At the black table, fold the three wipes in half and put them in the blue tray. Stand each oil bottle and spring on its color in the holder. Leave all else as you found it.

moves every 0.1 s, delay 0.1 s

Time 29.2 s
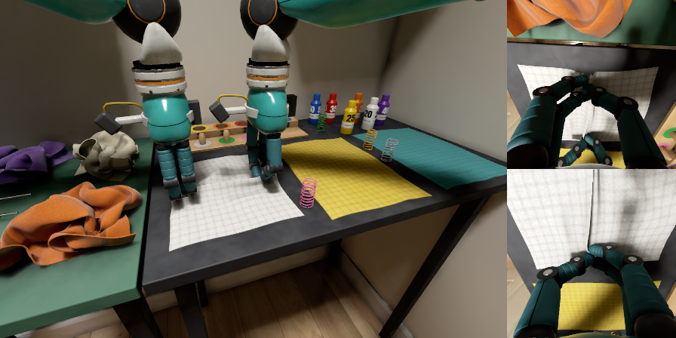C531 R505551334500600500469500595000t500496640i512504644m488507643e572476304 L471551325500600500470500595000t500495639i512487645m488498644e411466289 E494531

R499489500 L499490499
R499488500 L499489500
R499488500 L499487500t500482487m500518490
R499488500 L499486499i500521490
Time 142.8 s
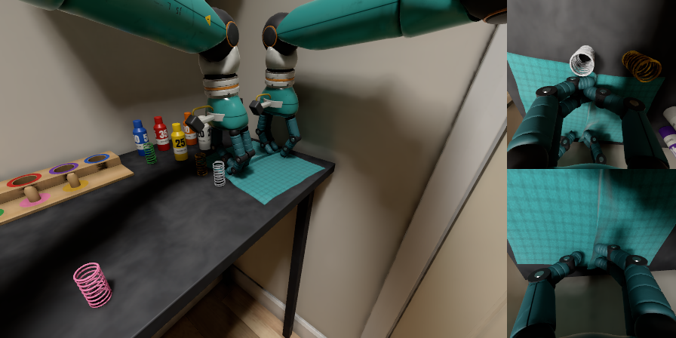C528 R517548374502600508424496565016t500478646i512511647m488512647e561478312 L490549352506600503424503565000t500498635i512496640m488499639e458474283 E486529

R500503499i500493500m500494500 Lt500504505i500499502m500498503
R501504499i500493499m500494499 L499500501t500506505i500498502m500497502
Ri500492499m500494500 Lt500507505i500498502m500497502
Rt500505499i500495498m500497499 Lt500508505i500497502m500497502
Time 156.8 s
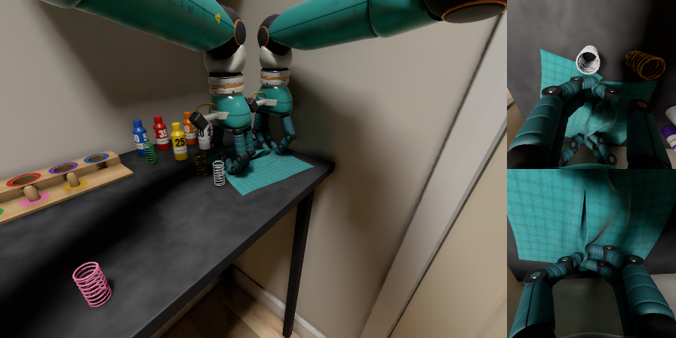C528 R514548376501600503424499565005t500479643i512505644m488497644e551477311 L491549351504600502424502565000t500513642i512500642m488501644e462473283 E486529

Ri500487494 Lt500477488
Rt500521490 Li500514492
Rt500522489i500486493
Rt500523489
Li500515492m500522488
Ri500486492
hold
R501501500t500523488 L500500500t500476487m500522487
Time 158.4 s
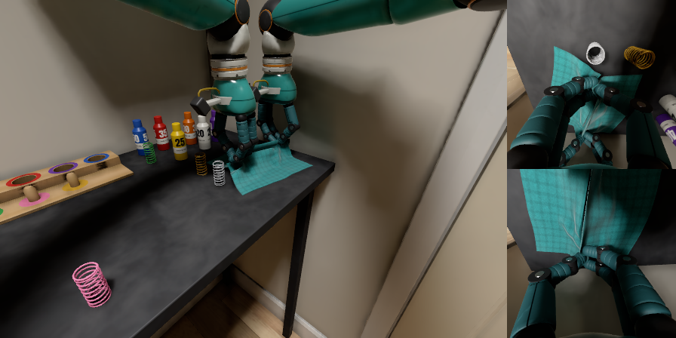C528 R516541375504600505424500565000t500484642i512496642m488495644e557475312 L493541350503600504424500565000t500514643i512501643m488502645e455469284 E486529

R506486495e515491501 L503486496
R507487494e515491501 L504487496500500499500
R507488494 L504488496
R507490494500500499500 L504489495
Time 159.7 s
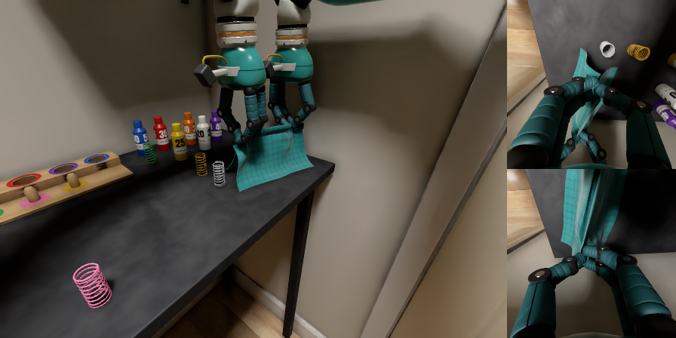C528 R522531370504600505424500565000t500485642i512496642m488495644e571470312 L497531346504600505424500565000t500514643i512501643m488502645e449461285 E486529

R503492499 L503492497500500500500
R504488498501501500500 L504488496501501500500
R504486497501502500500 L505486495500502500500
R504484497500502500500 L505484495500502500500
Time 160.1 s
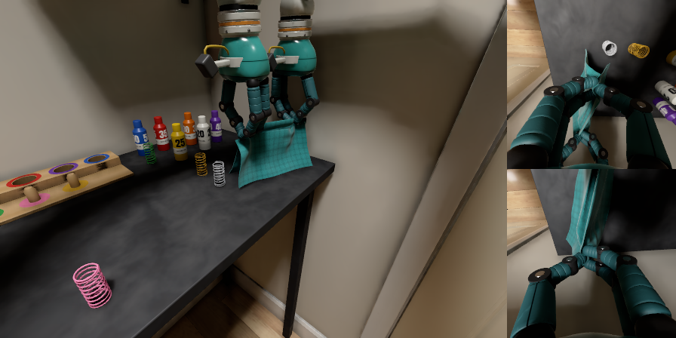C528 R523527369504600505425500566000t500485642i512496642m488495644e573468312 L499527345504600506425500566000t500514643i512501643m488502645e449459285 E486529

R504482498 L505482494500502500500
R503480498500502500500 L504480496500502500500
R502478498500502500500 L503479497
R501476499500502501500 L501476498500501501500
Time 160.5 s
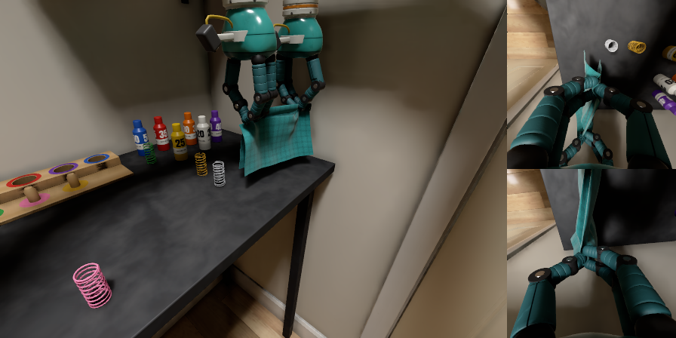C528 R524519368505600505427500568000t500485642i512496642m488495644e575465312 L501519343504600505427500568000t500514643i512501643m488502645e448454285 E486529

R499474499501501502500 L500474498501501502500
R498473498502501502500e506485499 L498473498502501503500
R497472498502501503500 L497472498502501503500
R497470498502501503500 L496470498502501503500
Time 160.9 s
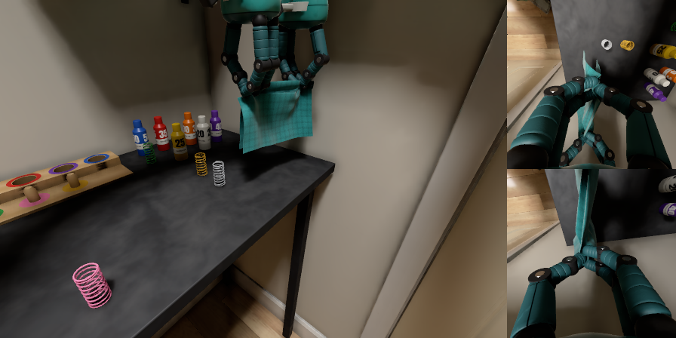C528 R524507367502600508428496570000t500485642i512496642m488495644e577459312 L500507342501600507428496569000t500514643i512501643m488502645e447447285 E486529

R496469497502500503500 L495469498502501503500
R495468496502500503500 L493467497502501503500
R494467496502501503500 L493466497502501503500
R493465496502501503500 L492466497502500503500
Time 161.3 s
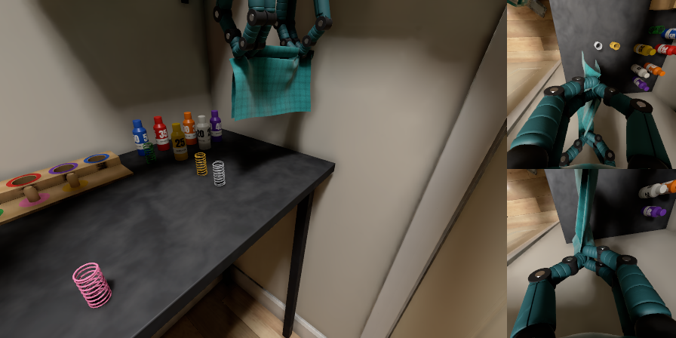C528 R522493366497599511429490570000t500485642i512496642m488495644e578454312 L498493341497599511430490570000t500514643i512502643m488502645e446439283 E486529

R493464496502501503500 L492465497502500503500
R493464496502501503500 L491464497502501503500
R492464496502501503500 L491463497502501503500
R492463496502501503500e494480498 L491463497502501504500
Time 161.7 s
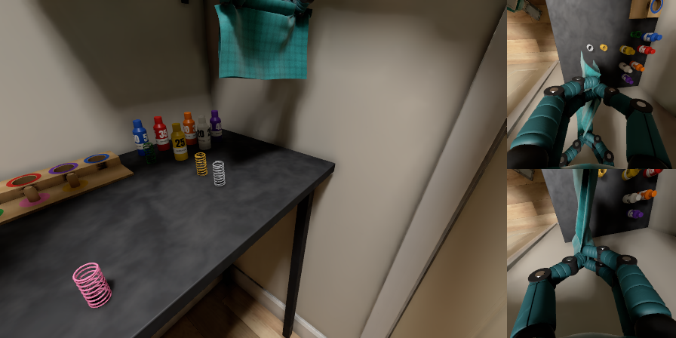C528 R518477364492599514431485571000t500485642i512496642m488495644e577447311 L494477340493599514431485571000t500514643i512502643m488502645e445430281 E486529

R493463497503501503500e495479497 L491463497503501504500
R494463497504501505500 L492463498504501505500
R493463497506500506500 L492463499505500506500
R493464498507500507500 L492464499507500508500i500515492
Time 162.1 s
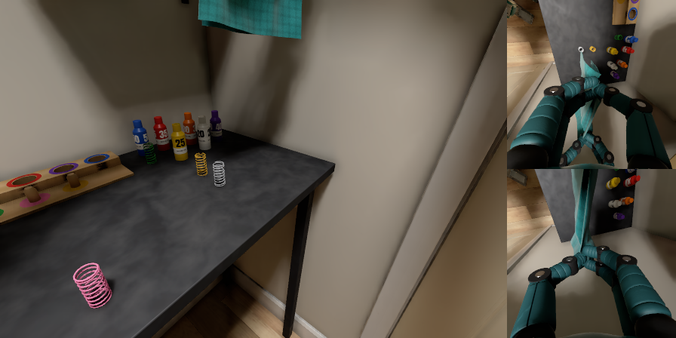C528 R515461363486597519433477571000t500485642i512496642m488495644e575439310 L490461339487597519433477571000t500513643i512502643m488502645e446421277 E486529

R493463499508500509500 L492463499508500509500
R493462499509500509500 L492463499509500509500
R492463499509500509500 L492464499509500509500t500475486i500515491
R491464500508500509500 L491464500509500510500
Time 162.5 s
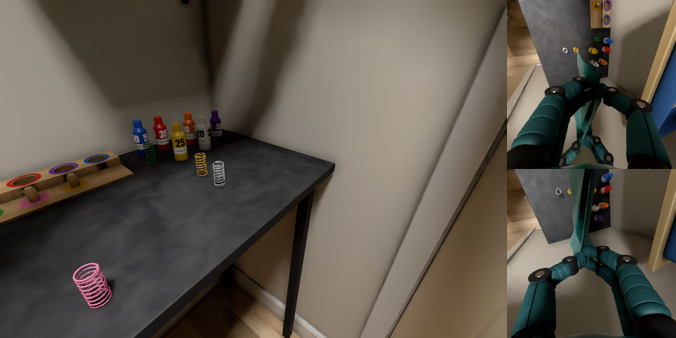C528 R511444362474592531437460567000t500485642i512496642m488495644e577434308 L486444339475592531437460567000t500514643i512502643m488502645e449413273 E486529

R491465501508500509500 L491464501508500509500
R491465502508500509500e502489495 L491465502508500509500
R491466502508500509500e502489495 L491466502508500509500
R492467502508500508500e500490496 L491467503508500508500
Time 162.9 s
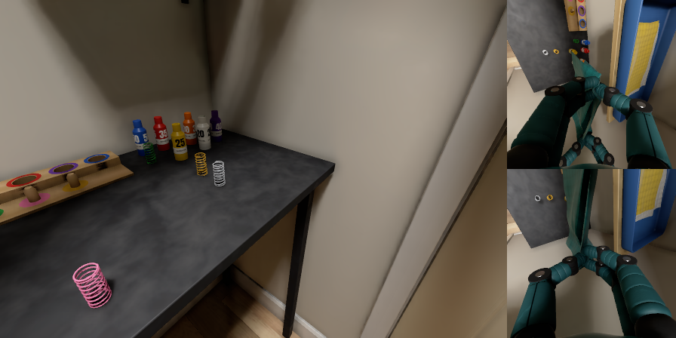C528 R507429363463583542444444561000t500485642i512496642m488495644e577429307 L482429340462583542444444561000t500513643i512502643m488502645e452405268 E486529

R492468503508500508500 L491468503508500508500
R491469504508500508500 L491469504508500508500
R491470504508500507500 L491469505508500508500
R491469505508500507500 L491470506508500507500
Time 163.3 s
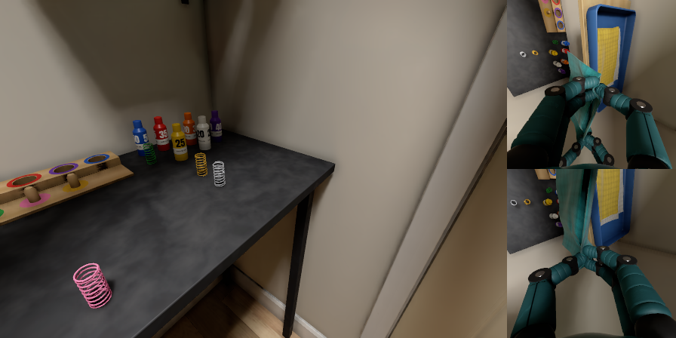C528 R503415364453572551451431554000t500485642i512496642m488495644e576425305 L478414342453572551451431554000t500513643i512502643m488502645e456401263 E486529

R490470506507500507500 L491471506508500506500
R490474507507500506500 L490474506507500506500
R489478507507500506500 L489477507506500506500
R489483507506500505500 L489483508506500506500
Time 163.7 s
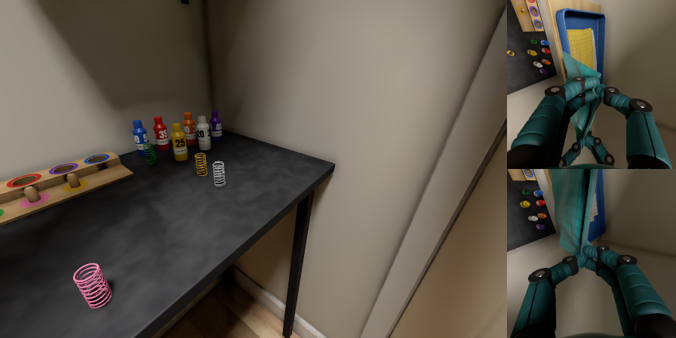C528 R499403367448563557458422547000t500485642i512496642m488495644e572421304 L474403344448563557457422547000t500513643i512502643m488502645e459398261 E486529

R488486508505500505500 L488487508506500505500
R487489508505500505500 L486489508505500504500
R486492508505500504500 L485491508504500504500
R486494509504500503500 L485493508504500503500
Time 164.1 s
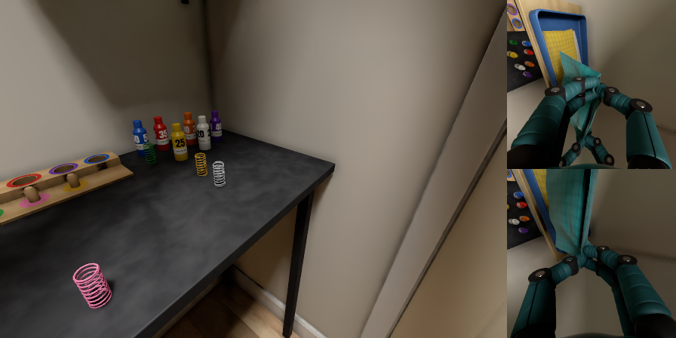C528 R493396371443553562464415539000t500485642i512496642m488495644e568420304 L467396348443553562464415539000t500513643i512502643m488502645e458397260 E486529

R487495509503500503500 L486495507503501503500
R489496508503500503500 L487496507503501503500
R491498506502501502500 L489498505503500502500
R495499504501501501500 L493499503
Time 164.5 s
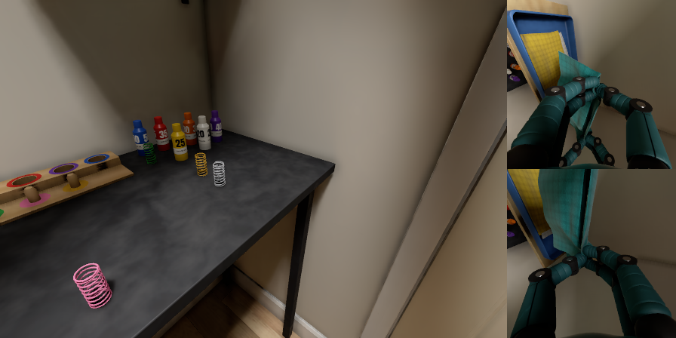C528 R488394374441548565468412535000t500485642i512496642m488495644e564420305 L462394351441548565468412536000t500513643i512502643m488502645e454397260 E486529

hold
R501500500
hold
hold
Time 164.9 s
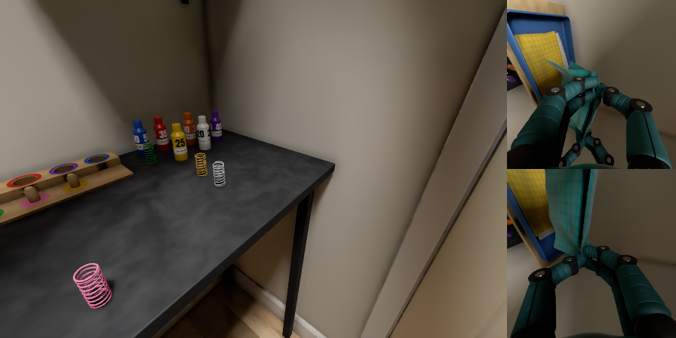C528 R487394375441547565468412535000t500485642i512496642m488495644e563420305 L461394352441547566469412535000t500513643i512502643m488502645e453397260 E486529

hold
hold
hold
hold
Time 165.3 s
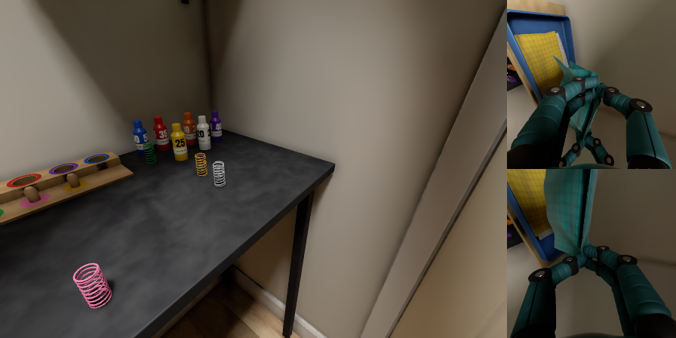C528 R487394375441547565469412535000t500485642i512496642m488495644e563420305 L461394352441547566469412535000t500513643i512502643m488502645e453397260 E486529

hold
hold
hold
hold
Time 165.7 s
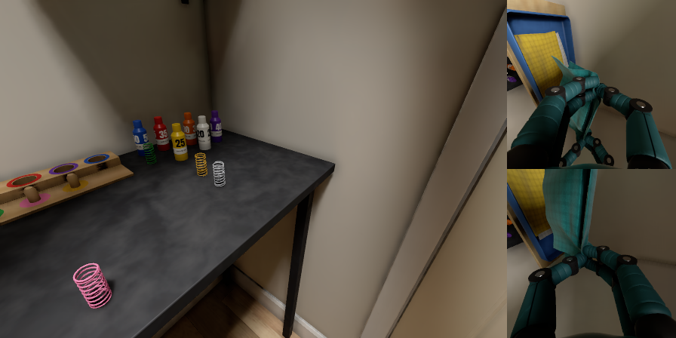C528 R487394375441547565469412535000t500485642i512496642m488495644e563420305 L461394352441547566469412535000t500513643i512502643m488502645e453397260 E486529

hold
hold
hold
hold
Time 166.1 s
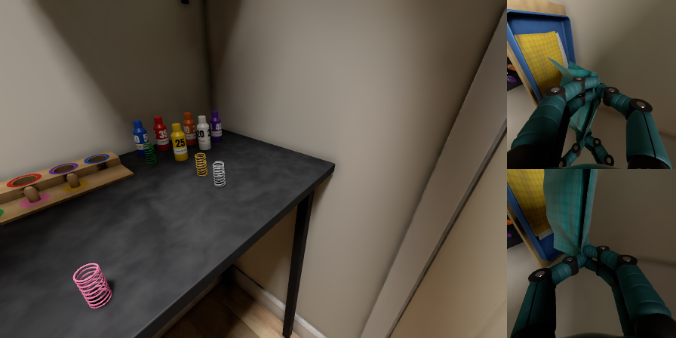C528 R487394375441547565469412535000t500485642i512496642m488495644e563420305 L461394352441547566469412535000t500513643i512502643m488502645e453397260 E486529

hold
B501500501
B507498511
B517495528
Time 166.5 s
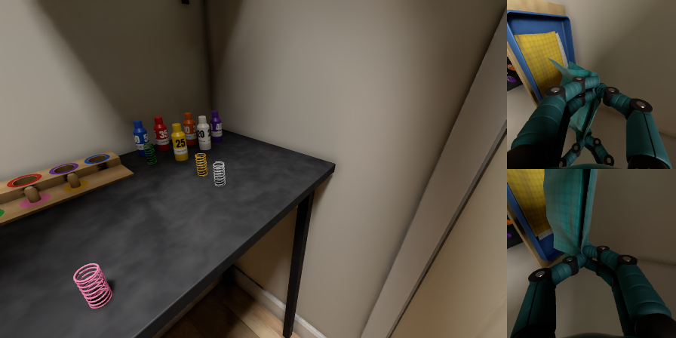C528 R486394375441547565468412535000t500485642i512496642m488495644e563420305 L460394351441547565469412535000t500513643i512502643m488502645e453397260 E486529

B526493542
B527492543
B520494532
hold
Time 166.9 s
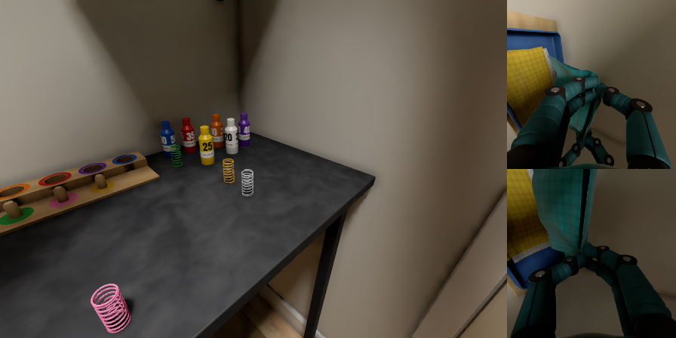C529 R483399373439548564468412535000t500485642i512496642m488495644e562424302 L457399349439547564468412534000t500513643i512502643m488502645e452401256 E486529

hold
hold
hold
R500503505500500500500
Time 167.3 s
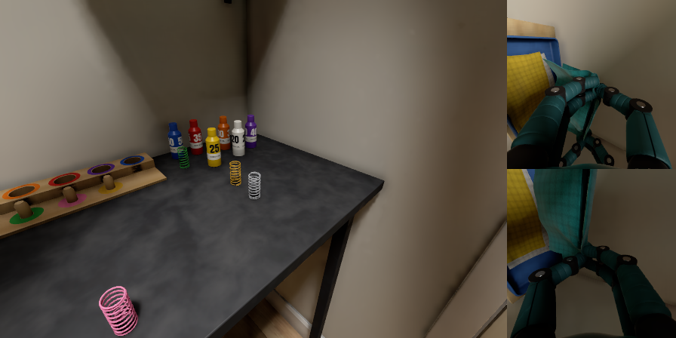C529 R485397371440547565468412535000t500485642i512496642m488495644e562424303 L460397347440547565468412534000t500513643i512502643m488502645e452401257 E486529

hold
hold
hold
hold
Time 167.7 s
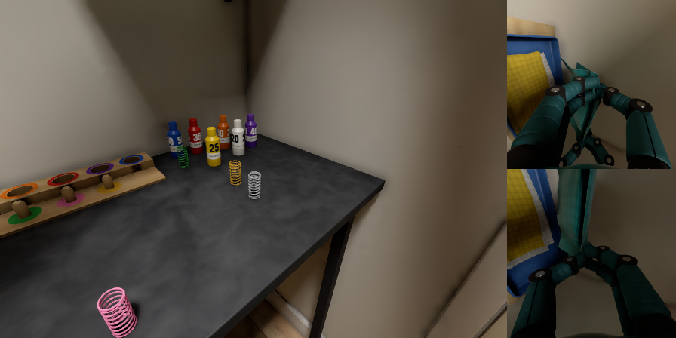C528 R487400375441547565469412535000t500485642i512496642m488495644e563427306 L461400352441547565468412535000t500513643i512502643m488502645e453403261 E486529

hold
R500500501
hold
hold
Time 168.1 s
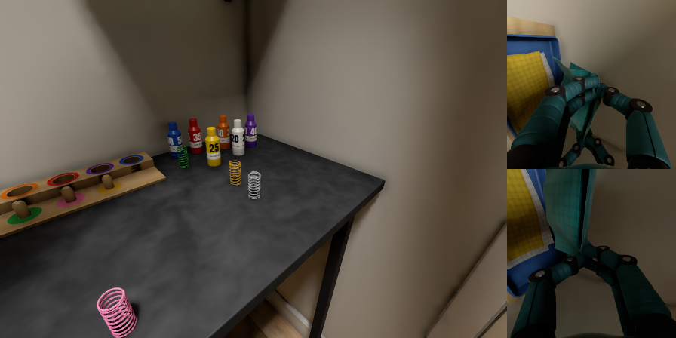C528 R487400376441547565469412535000t500485642i512496642m488495644e563427305 L461400352441547565468412535000t500513643i512502643m488502645e453403261 E486529

hold
hold
hold
L500500500
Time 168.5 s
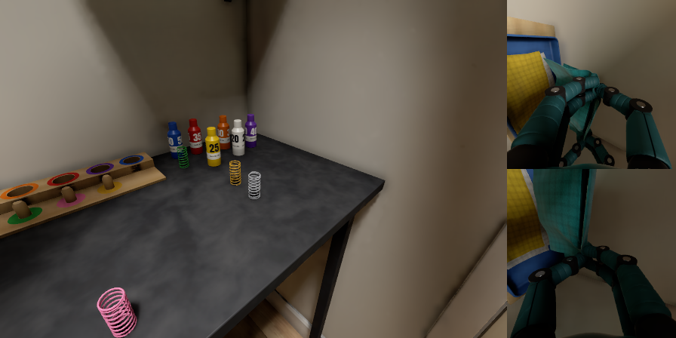C529 R485397372440547565468412535000t500485642i512496642m488495644e562424302 L459398348440547565468412534000t500513643i512502643m488502645e452401256 E486529

hold
hold
hold
hold
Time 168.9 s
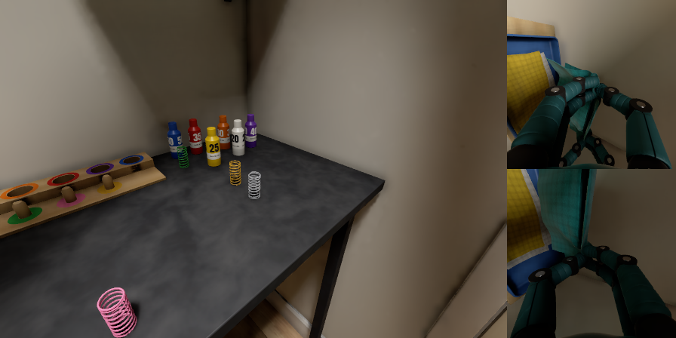C529 R485397372440547565468412535000t500485642i512496642m488495644e562424302 L459398348440547565468412534000t500513643i512502643m488502645e453401256 E486529

hold
hold
hold
hold
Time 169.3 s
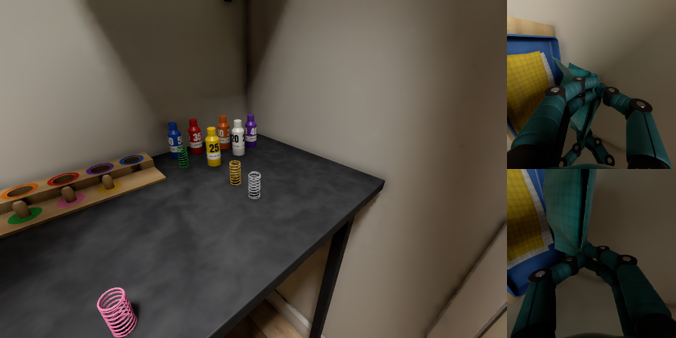C529 R485397372440547565468412535000t500485642i512496642m488495644e562424302 L459398348440547565468412534000t500513643i512502643m488502645e453401256 E486529

hold
hold
hold
hold
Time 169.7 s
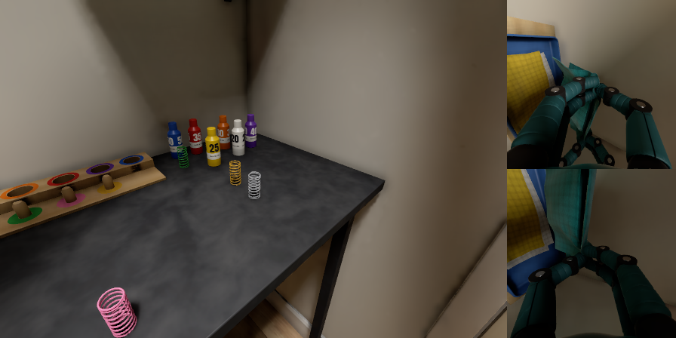C529 R485397372440547565468412535000t500485642i512496642m488495644e562424302 L459398348440547565468412534000t500513643i512502643m488502645e452401256 E486529

hold
hold
hold
hold
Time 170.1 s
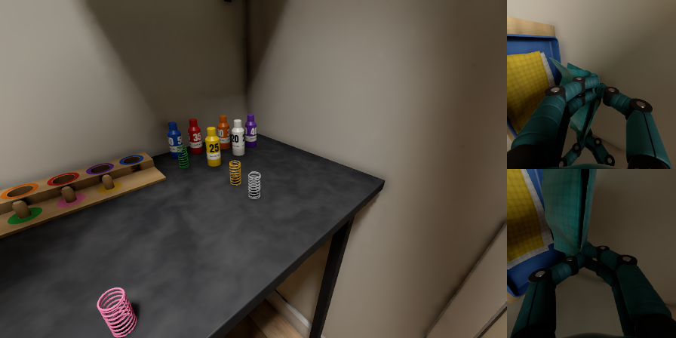C529 R485397372440547565468412535000t500485642i512496642m488495644e562424302 L459398348440547565468412534000t500513643i512502643m488502645e452401256 E486529

hold
hold
hold
hold
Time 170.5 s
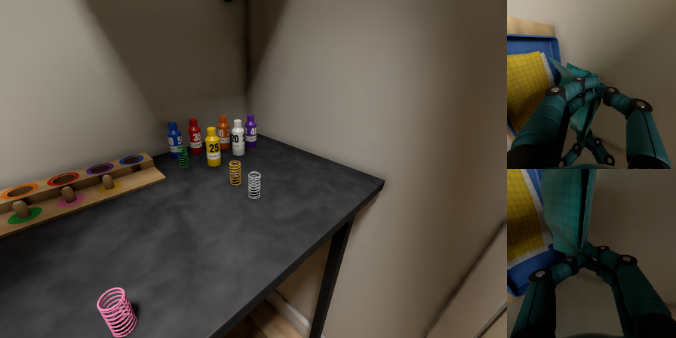C529 R485397372440547565468412535000t500485642i512496642m488495644e562424302 L459398348440547565468412534000t500513643i512502643m488502645e452401256 E486529

hold
hold
R499502501 L499502501499500499500
R497504503499500499500 L497504503
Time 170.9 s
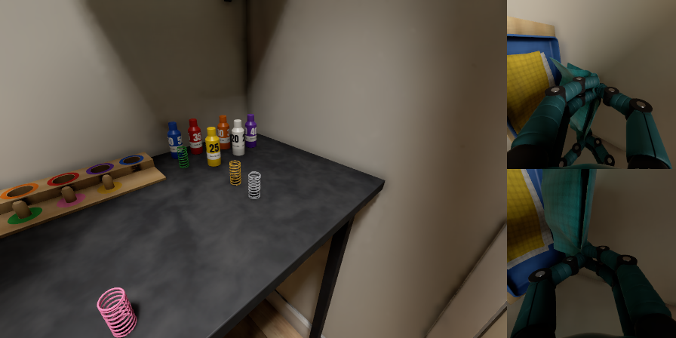C529 R485397372440547565468412535000t500485642i512496642m488495644e562424302 L459398348440547565468412535000t500513643i512502643m488502645e452401256 E486529

R495507505498500498500 L496506505498500499500
R495508505497500497500 L496507506498500498500
R495509505497500497500 L496508506497500497500
R495510505497500497500 L496509506497500497500
